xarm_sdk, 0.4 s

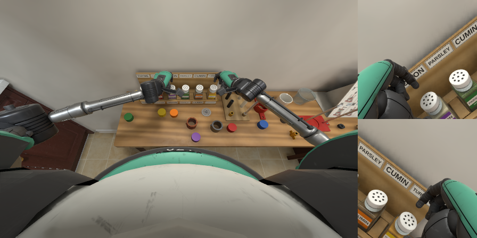R 493 -196 955, 30 15 -94, 93 17 32, 33, tips 15 14 124, 15 80 125, 6 44 74, -10 41 66, -21 39 60. L 491 44 957, 32 -13 -94, -93 16 -33, 33, tips 15 -14 125, 15 -80 125, 6 -44 74, -10 -40 66, -22 -39 59. Base. Head 0 63. Camera 68 0 1434, 44 0 -90, 0 -100 0
right.set_servo_cartesian([493.1, -196.4, 955.1, 161.3, -5.2, 102.1])
right.set_gripper_position(291)
right.move_thumb(14.5, 13.9, 124.0)
right.move_index(14.9, 79.8, 125.0)
right.move_middle(6.3, 43.7, 73.8)
right.move_ring(-9.6, 40.6, 66.4)
right.move_little(-20.9, 39.2, 59.8)
left.set_servo_cartesian([491.2, 43.8, 956.8, -160.5, -3.7, -101.2])
left.set_gripper_position(293)
left.move_thumb(15.1, -13.8, 124.7)
left.move_index(15.5, -79.9, 125.2)
left.move_middle(6.4, -43.9, 74.4)
left.move_ring(-9.9, -40.1, 65.6)
left.move_little(-21.6, -39.4, 59.0)
base.move(0.0, 0.0, 0.0)
head.move(-0.1, 63.0)

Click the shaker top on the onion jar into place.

right.set_servo_cartesian([493.5, -196.2, 954.3, 161.4, -5.1, 102.1])
right.move_thumb(14.2, 14.0, 124.0)
right.move_index(14.9, 79.1, 125.0)
right.move_middle(6.3, 43.5, 73.3)
right.move_little(-20.8, 39.2, 60.0)
left.set_servo_cartesian([491.0, 43.8, 954.8, -160.5, -3.8, -101.2])
left.set_gripper_position(291)
left.move_thumb(15.2, -13.4, 124.3)
left.move_middle(6.5, -43.9, 74.5)
left.move_ring(-9.9, -40.2, 65.8)
left.move_little(-21.6, -39.9, 58.4)
base.move(-0.2, -0.1, 0.0)
